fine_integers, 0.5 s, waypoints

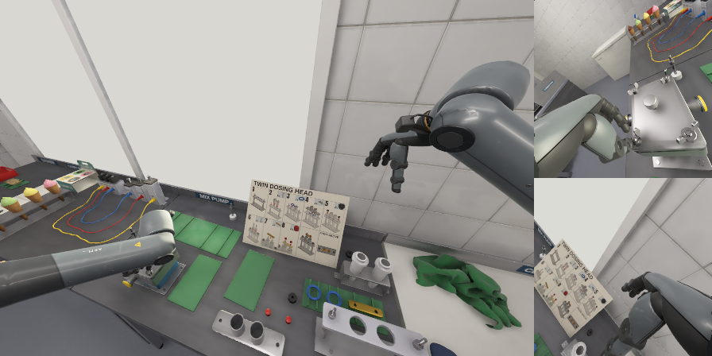R 531 -276 482, 0 0 -100, 100 0 0, 96, tips 17 -13 122, 29 106 123, 6 107 125, -18 107 121. L 448 414 157, -2 1 -100, 18 -98 -1, 0, tips 17 -35 122, 25 -59 123, 6 -44 74, -13 -40 66. Base. Camera 139 3 718, 83 3 -55, 4 -100 0
53071,-27556,48216,-22210,-22213,3,9600,1684,-1270,12193,2906,10596,12349,560,10700,12461,-1797,10679,12108,44836,41395,15738,-31219,-2818,230,48,1717,-3459,12246,2466,-5946,12340,560,-4369,7402,-1311,-4020,6613,0,0,0

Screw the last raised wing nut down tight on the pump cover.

53057,-27555,48225,-22212,-22214,-2,9600,1682,-1267,12195,2905,10594,12350,560,10697,12462,-1797,10676,12109,44836,41488,13847,-31327,-1598,221,593,1703,-3050,12330,2469,-6206,12519,560,-4396,7470,-1313,-4023,6657,7,0,-2
